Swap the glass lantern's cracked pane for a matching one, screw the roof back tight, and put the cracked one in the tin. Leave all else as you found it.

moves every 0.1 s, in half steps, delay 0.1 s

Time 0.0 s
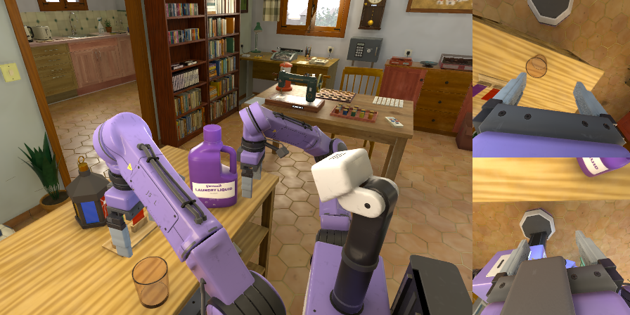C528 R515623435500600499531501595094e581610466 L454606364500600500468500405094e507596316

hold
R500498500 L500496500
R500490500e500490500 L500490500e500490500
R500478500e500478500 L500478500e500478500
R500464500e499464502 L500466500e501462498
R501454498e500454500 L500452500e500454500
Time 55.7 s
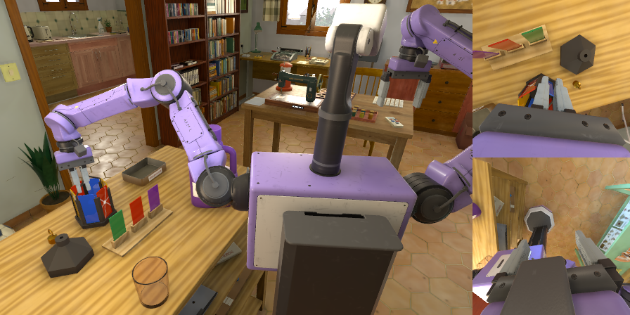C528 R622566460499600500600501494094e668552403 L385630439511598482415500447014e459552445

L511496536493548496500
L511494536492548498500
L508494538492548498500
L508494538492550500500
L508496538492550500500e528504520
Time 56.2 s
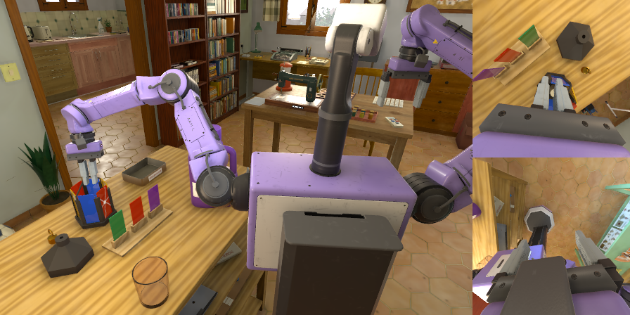C528 R622566460499600500600501494094e668552403 L387628447505596474402500480014e463552448

L508498538492550500500
L508504538492548500500
L507510535494544500500
L505518528496534501500
L503522519496524501500
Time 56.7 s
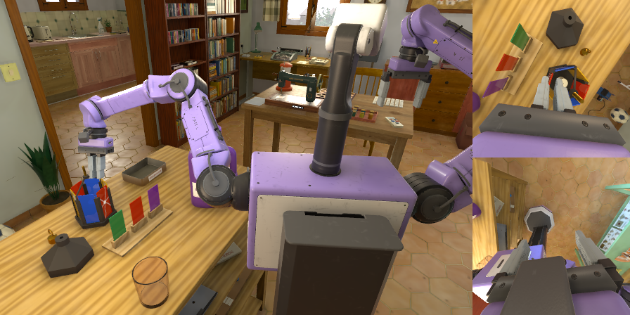C528 R622566460499600500600501494094e668552403 L388629455495595468401500516014e469553452

L501522511
L501516504
L500510500500502500500
L500504500
hold
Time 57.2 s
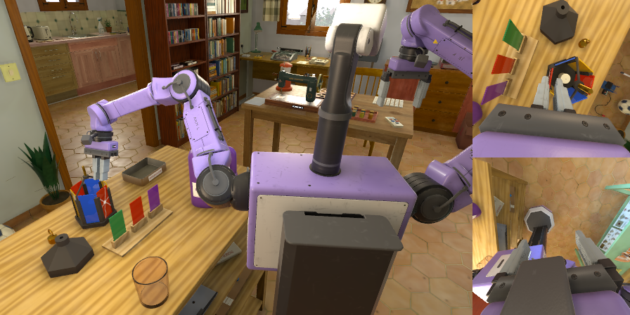C528 R622566460499600500600501494094e668552403 L389632457491594467404500526014e470554453

hold
L500512500
L500528500
L501548498
L500560500e493524517
L500554500
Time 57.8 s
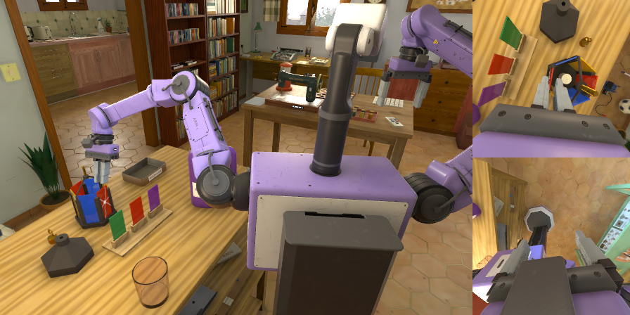C528 R622566460499600500600501494094e668552403 L389636457491594467404500527014e469555454

L500540500
L500520500
hold
hold
L500500500
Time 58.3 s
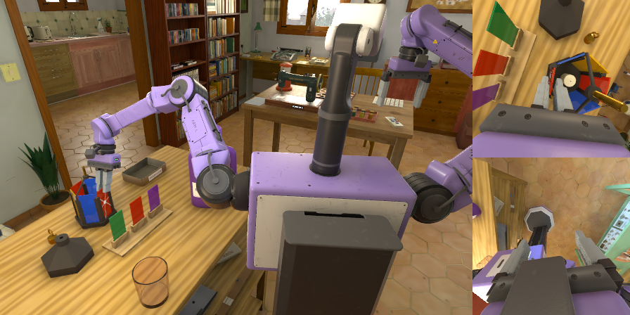C528 R622566460499600500600501494094e668552403 L389644457491594467404500527014e468559456

L500500500500502500486
hold
hold
hold
hold
hold
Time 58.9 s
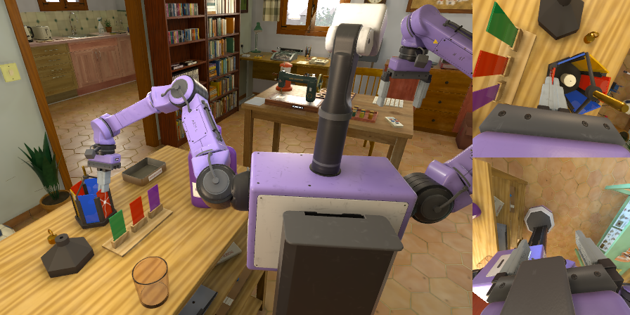C528 R622566460499600500600501494094e668552403 L389644457491594467404500527002e468558456

L500484500
L500466500
L500440500
L500420500
L500406500e518470480
L501398498
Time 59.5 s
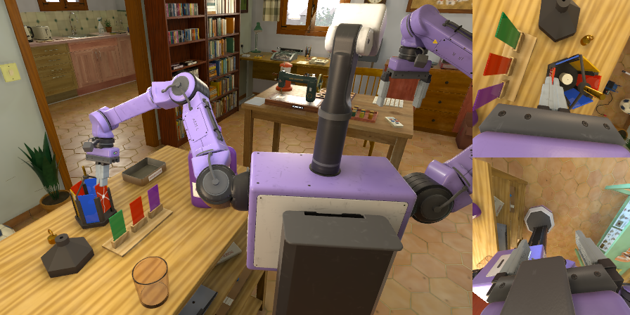C528 R622566460499600500600501494094e668552403 L389636457491594467404500528002e469555454

L500388500
L501378504500502500500
L503386519501510502500
L506406539502522507500e525478486
L509444558504534509500e534488499
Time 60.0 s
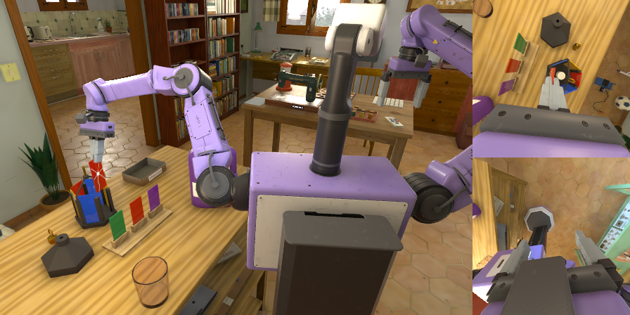C528 R622566460499600500600501494094e668552403 L389613458490594468404500529002e472548448

L509476573505542512500e537496508
L509500579507544510500
L508512581509546511500
L509518579509546511500
L510520577509546511500
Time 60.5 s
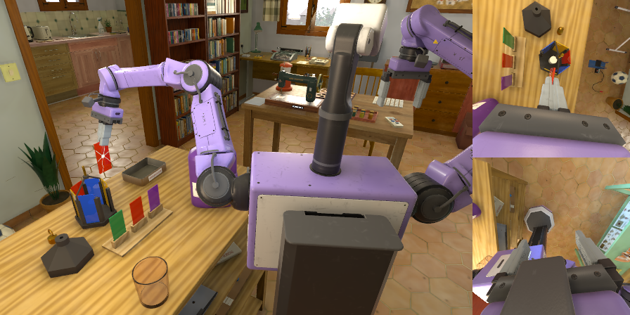C528 R622566460499600500600501494094e668552403 L390607473475594476416492554002e479547449

L511522578510546509500
L513524578512546510500e520500503
L513526578512546508500
L513526578512544508500
L513526578512544508500
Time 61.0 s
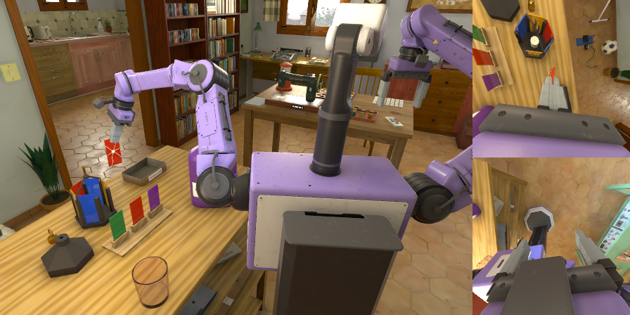C528 R622566460499600500600501494094e668552403 L393611489463593493440482578002e483546449

L513526578512546508500
L515526579513546506500
L515526579515546504500
L515526579515546504500
L515526579515546504500e471502494
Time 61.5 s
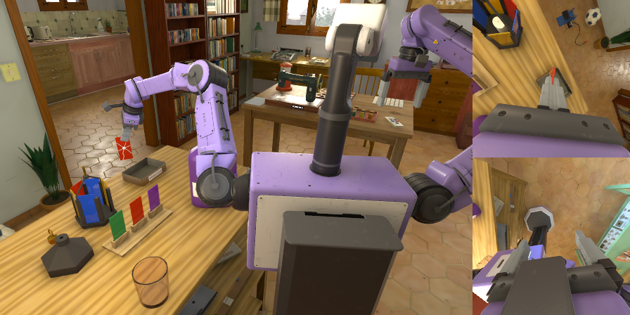C528 R622566460499600500600501494094e668552403 L395617506460591514469472591002e482546449

L517526580514546502500e466504497
L519526580514546502500e457508496
L520528578515544500500
L518532576515544500500
L518536569515544498500
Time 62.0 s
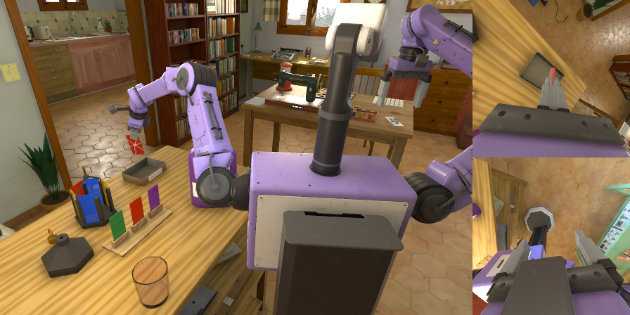C528 R622566460499600500600501494094e668552403 L399623523467587535501463593002e474547448

L517540565515546498500
L515548556516546496500
L514554546516544496500
L510552530511534497500
L506544516509524498500
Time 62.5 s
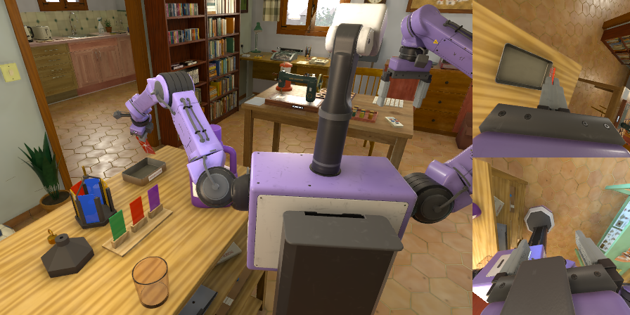C528 R622566460499600500600501494094e668552403 L403632536482583552529454584002e459553445

L503526505504514499500
hold
hold
hold
hold
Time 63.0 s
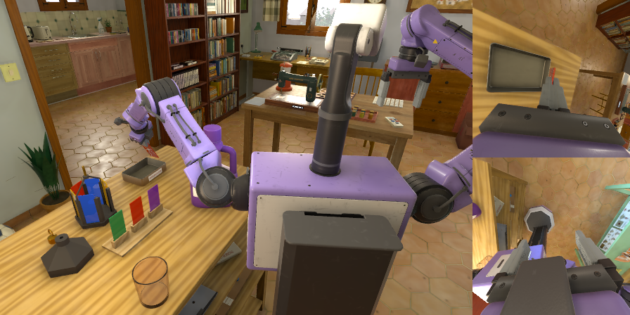C528 R622566460499600500600501494094e668552403 L403638538489581557538450578002e452557444

hold
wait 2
L500516500
L499534502
L498556501
L498564501e472532505
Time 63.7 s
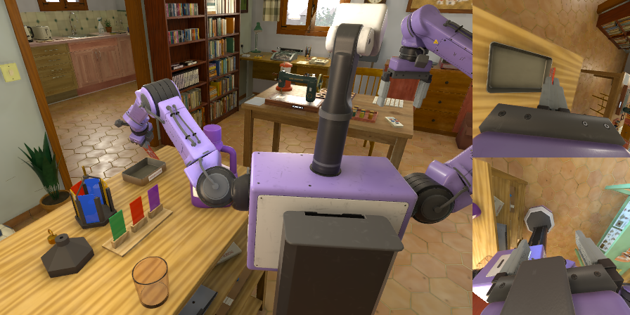C528 R622566460499600500600501494094e668552403 L403641538489582557538450578002e451558444

L498558499e471530498
L500542500501498498522e476522495
hold
L502506499
hold
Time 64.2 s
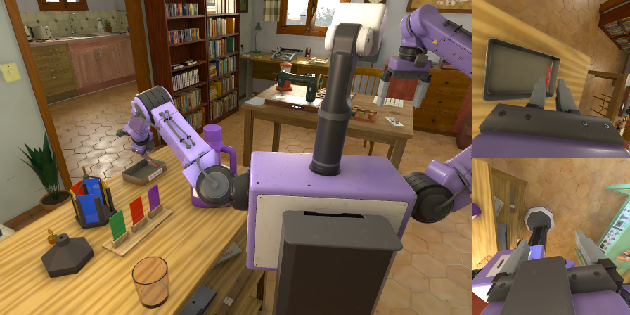C528 R622566460499600500600501494094e668552403 L403650538490582557537450578024e446563445

L501502498
L494510490
L489520478e477508479
L482534466e464514467
L480544459e456520463
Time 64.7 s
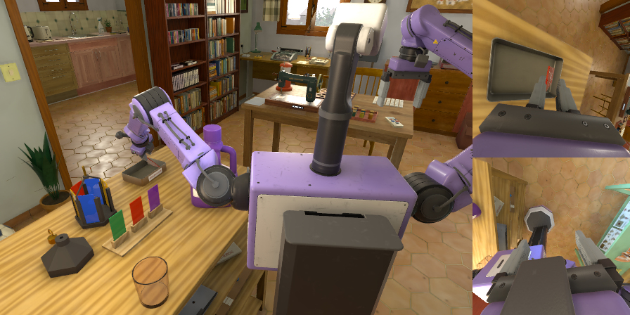C528 R622566460499600500600501494094e668552403 L402653536489582557537450579024e445563444

L480550459e459524468
L483552464e462528471
L487552472e467530476
L489550478e472532482
L492544483
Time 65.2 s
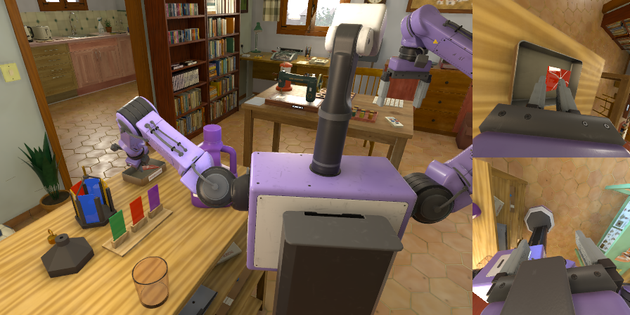C528 R622566460499600500600501494094e668552403 L399663528490582557537450578024e436569437

L494538486
L496524491
hold
hold
L500500500
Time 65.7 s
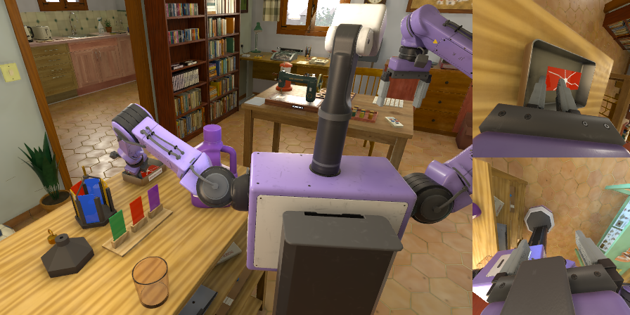C528 R622566460499600500600501494094e668552403 L398669526490582557537450578024e433573435

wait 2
L498494493
L494486486
L488464476
L487444465499498502500
L492430446495488503500
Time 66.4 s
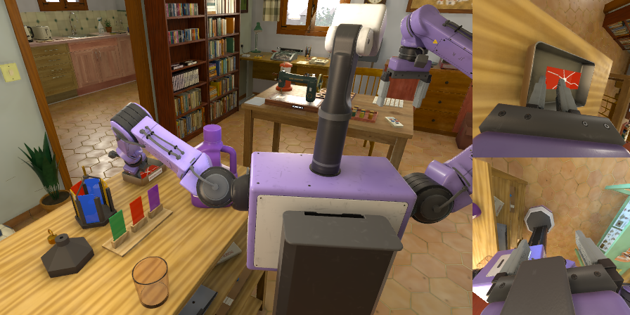C528 R622566460499600500600501494094e668552403 L397667524490582557537450578024e433572433

L499430429491476504500
L508442419487464503500
L515456417484456504500
L519468418484452504500
L521474419482452503500
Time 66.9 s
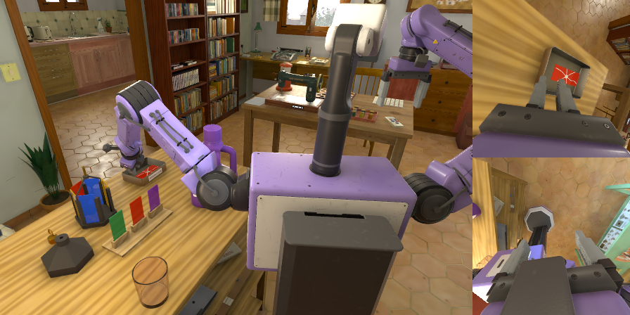C528 R622566460499600500600501494094e668552403 L397654511479584550524455586024e443554430

L523476419483452501500
L525476418482452499500
L525476418482452497500
L527474418482452497500
L527474418482452497500e607486534
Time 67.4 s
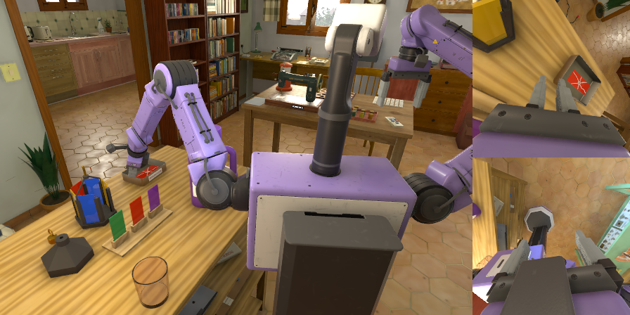C528 R622566460499600500600501494094e668552403 L401649494464589530492466594024e466542436

L529474419483452495500
L529476419483452495500
L531476419483452493500
L531476419483450493500
L533474420484450491500
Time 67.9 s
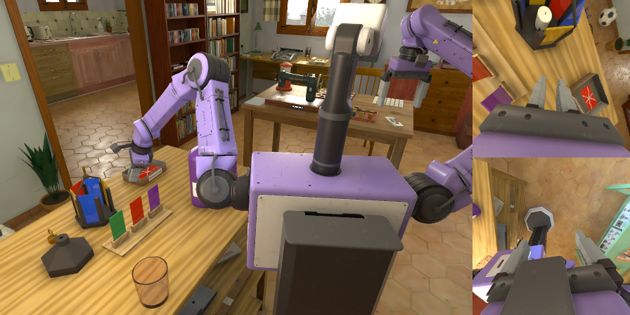C528 R622566460499600500600501494094e668552403 L407643477461592506460477589024e485540441

L533474420484452491500
L533474420484452489500
L533474420485452487500
L535474420487452488500e530506504
L534478422487454488500
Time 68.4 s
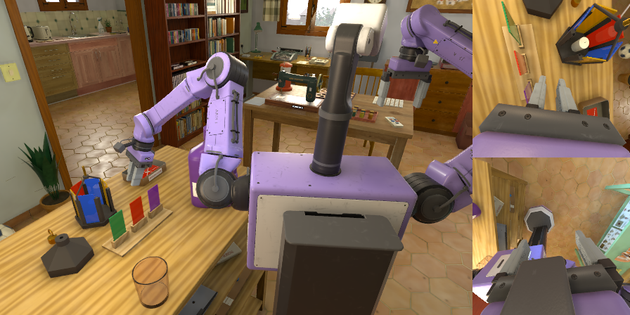C528 R622566460499600500600501494094e668552403 L414637461469594485431489571024e496540442

L532482430489456489500
L526494443491464489500
L520502460494474492500
L510510478
L505512491
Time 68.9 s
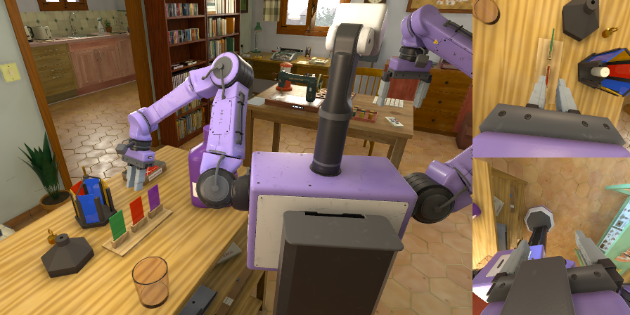C528 R622566460499600500600501494094e668552403 L420634447483594471413499549024e499540442

L501508496498498499500
hold
hold
L500500500
hold
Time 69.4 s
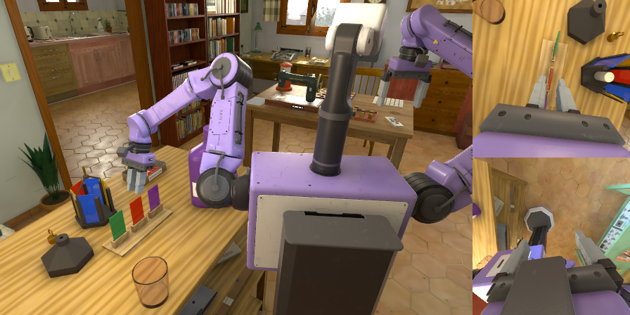C528 R622566460499600500600501494094e668552403 L421636446484594470411500546024e499541443

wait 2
L499512502
L497526503
L497546503
L497556503
L499552502
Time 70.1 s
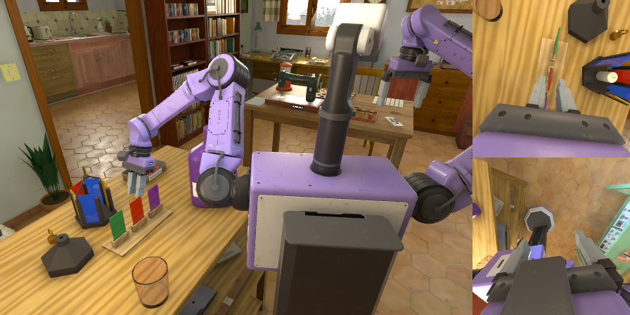C528 R622566460499600500600501494094e668552403 L420641446484594470411500546024e497542444

L500538500
L500520500
hold
hold
hold
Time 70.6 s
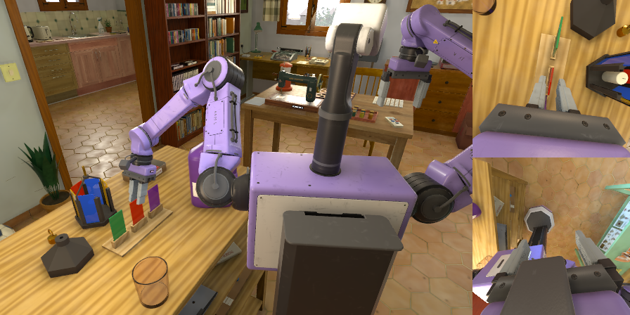C528 R622566460499600500600501494094e668552403 L420647446484594470411500546024e493544447

L500500500500500500476
hold
hold
hold
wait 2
L500486500
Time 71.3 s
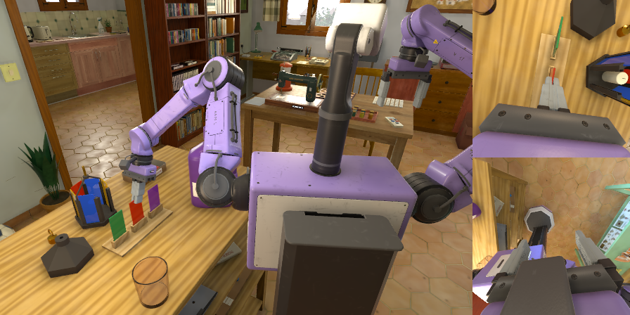C528 R622566460499600500600501494094e668552403 L420647446484594470411500546002e493544447

L500470500e517494492
L499448502e526490482
L498432501e527486478
L484422506500498500500
L468420510500494500500
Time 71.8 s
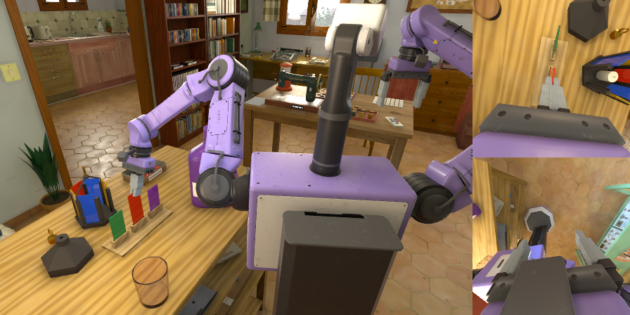C528 R622566460499600500600501494094e668552403 L420638447484594470411500546002e497542445

L443420519500490500500
L422420526500486500500
L408420531500484500500
L404420533500482500500
L406420532499482502500e420518513
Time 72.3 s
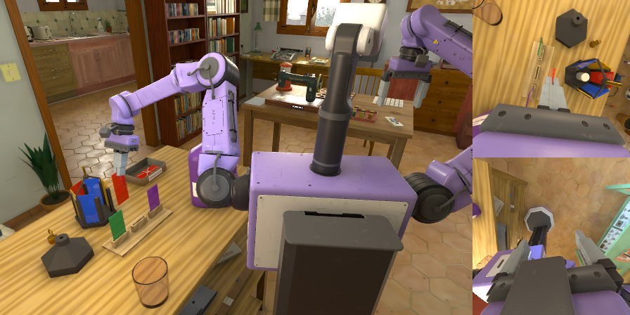C528 R622566460499600500600501494094e668552403 L407621451487594469408500539002e490541443

L410424531499482502500e420524513
L424448527499486502500
L440480521500490500500
L461514512500494500500
L479536507
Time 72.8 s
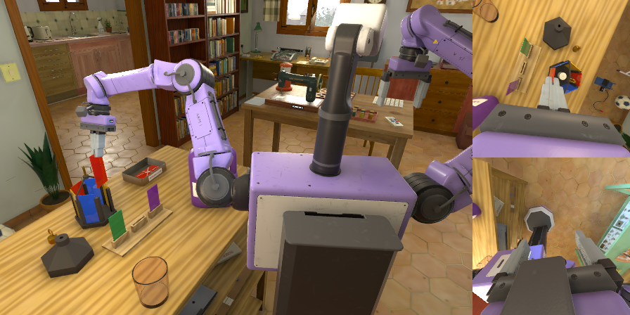C528 R622566460499600500600501494094e668552403 L390610457491594467404501528002e474545445

L493540502
L500536500
L502524501
hold
L500506500
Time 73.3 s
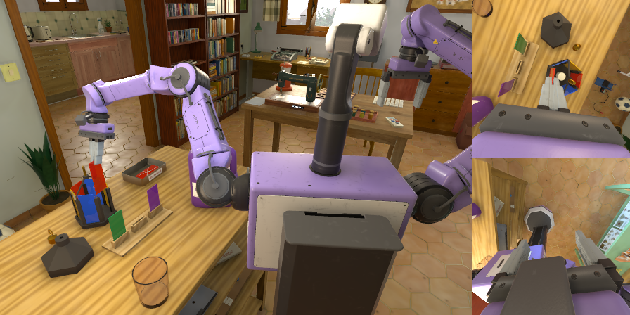C528 R622566460499600500600501494094e668552403 L388617457491594467404500527002e471548447

L500502500
hold
hold
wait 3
L501504498500498500500
L501510498
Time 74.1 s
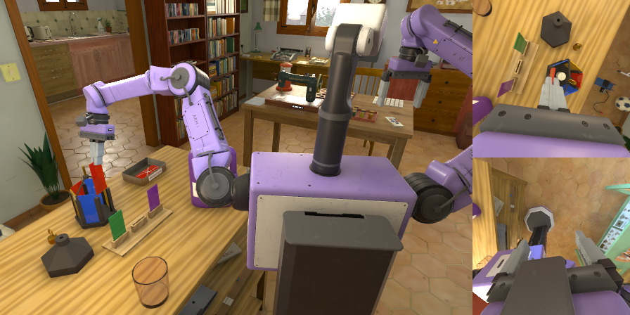C528 R622566460499600500600501494094e668552403 L388617457491594467404500528002e470548447

L501514498
L500514500
L500510500
hold
hold
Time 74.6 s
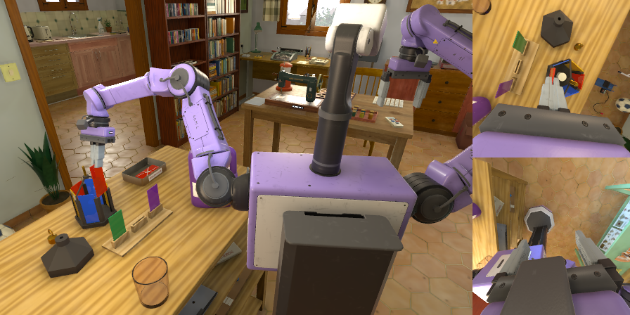C528 R622566460499600500600501494094e668552403 L388620457491594467404500527002e470548448

hold
L502516501
L502532501
L500554500
L500566500e494522521
L500574500
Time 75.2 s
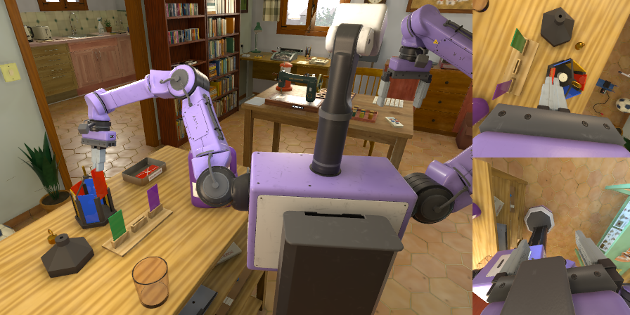C528 R622566460499600500600501494094e668552403 L389624457491594467404500527002e470549449

L500576500
L500572500
L500566500
L501552498
L501536498
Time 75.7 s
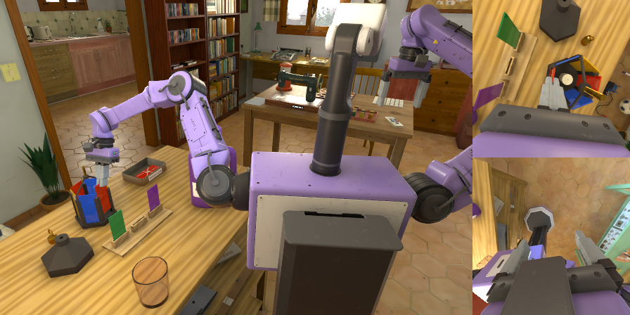C528 R622566460499600500600501494094e668552403 L389640457491594467404500527002e467555453

L500518500
hold
hold
L500502500
hold
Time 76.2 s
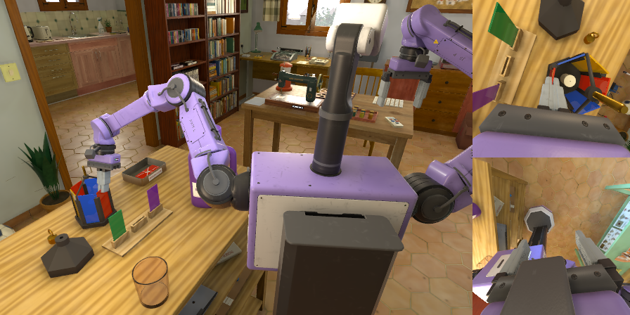C528 R622566460499600500600501494094e668552403 L389644457491594467404500527002e466556454

hold
L500502500500500500512
hold
hold
hold
L500490500
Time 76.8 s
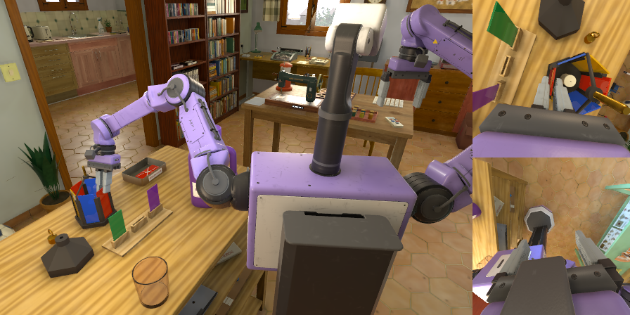C528 R622566460499600500600501494094e668552403 L389645457491594467404500527014e466556454

L500472500
L499448496500496500500
L499422489502486501500e511474482
L497420481504474499500e504476478
L496436470506462500500
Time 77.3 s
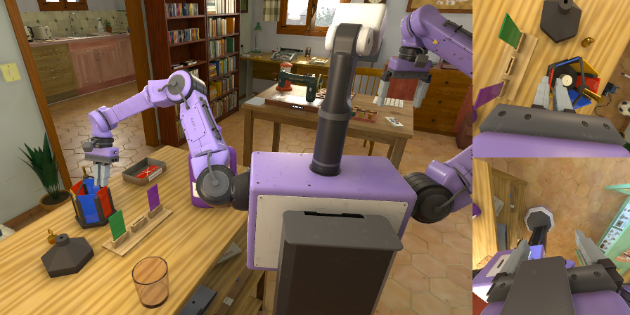C528 R622566460499600500600501494094e668552403 L388636456492594467403500523014e467554452

L494464463507456498500
L492484460507452498500
L490496462509452498500
L490500462508450500500
L492500462508450502500
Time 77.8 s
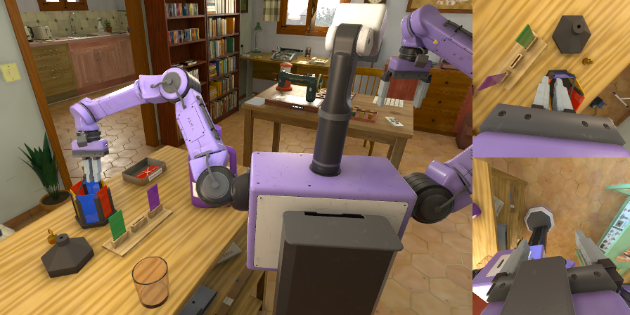C528 R622566460499600500600501494094e668552403 L387629449503596472400500491014e464551447

L492500460508450502500
L492500460508450502500
L490500462508452502500e482500489
L490500462507452504538
L489502464507452504500
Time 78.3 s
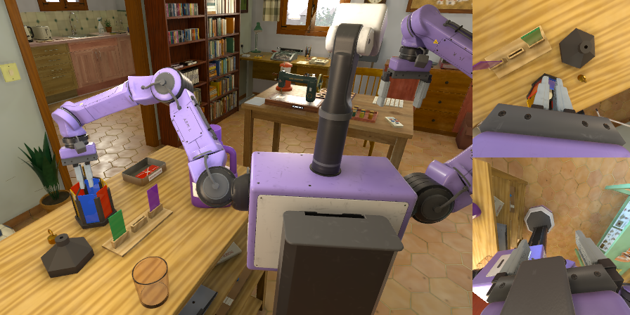C528 R622566460499600500600501494094e668552403 L385629441510597480410500456014e460550444

L489502464507450504500
L490500462507450506500
L490500462505450505500
L488500461505452505500
L488500461505452505500
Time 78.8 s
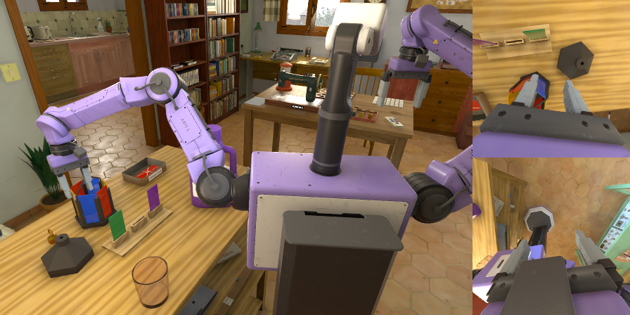C528 R622566460499600500600501494094e668552403 L383629433512599489432500427052e457550441

L487500463504452507500
L488502461504450507500e493502494
L488500461504450507500
L488502461504450507500
L488502461502450507500
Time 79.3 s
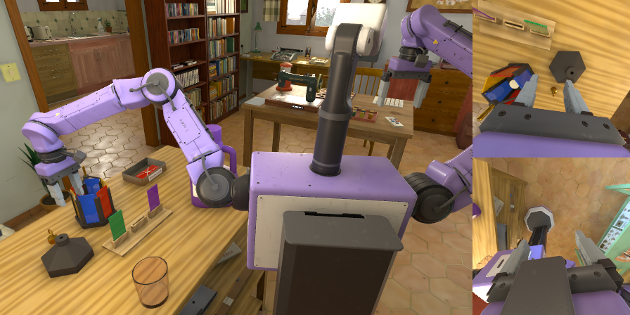C528 R622566460499600500600501494094e668552403 L380629425510599496462500408052e455550438

L486504461502450509500
L486508461500452508500
L486512461500452508500
L487520459500452508500e486514504
L486534461500452508500
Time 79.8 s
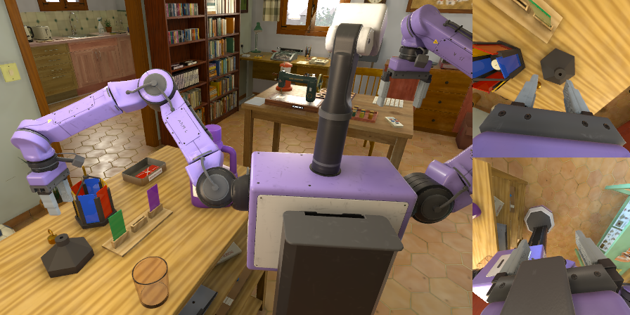C528 R622566460499600500600501494094e668552403 L378631417505600500497500400052e453550437

L487554463500454508500
L490564470498464506500
L495560482499478504500
L496546491499490502500
L501528498
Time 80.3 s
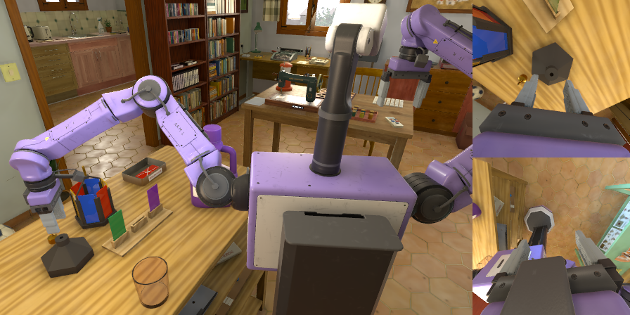C528 R622566460499600500600501494094e668552403 L375642410501600500524500403052e448555438

L501516498
hold
L500502500
hold
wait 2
L500512500
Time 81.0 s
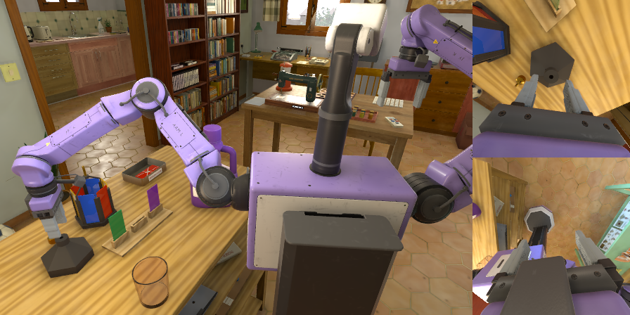C528 R622566460499600500600501494094e668552403 L375645410500600500524500403052e447556438

L500526500
L500548500
L500560500e482526505
L500556500
L498540499
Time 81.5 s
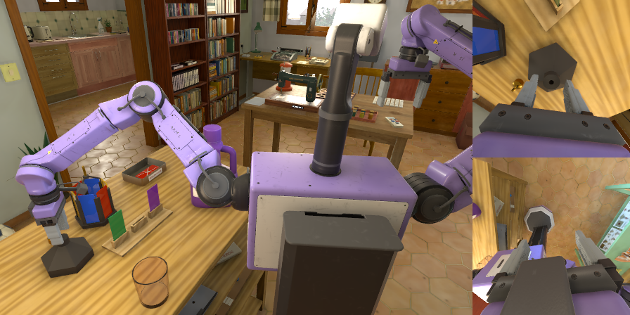C528 R622566460499600500600501494094e668552403 L375652410500600500524500403052e445558438

L500522500
L500508500
hold
hold
L500500500500498500460
